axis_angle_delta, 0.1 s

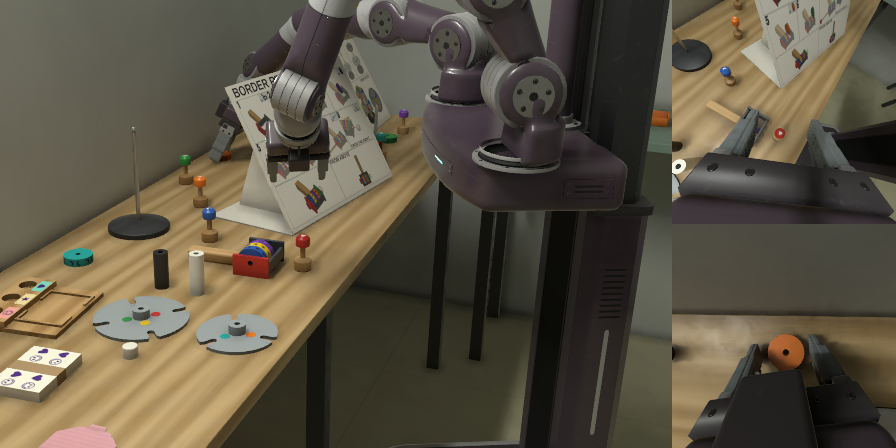R 525 -625 20, 43 -10 -90, -23 -97 0, 67. L 379 32 183, -4 -69 -73, -100 0 5, 68. Base. Camera 461 1453 643, -10 -93 -36, -100 9 2

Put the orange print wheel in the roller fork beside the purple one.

right position: 0.1 0.0 -0.1; rotation: 0.71 0.71 0.00 0.1; gripper: 4.5
left position: 0.8 -3.4 0.0; rotation: -0.95 0.29 0.10 2.8
base: 0.0 0.0 0.0
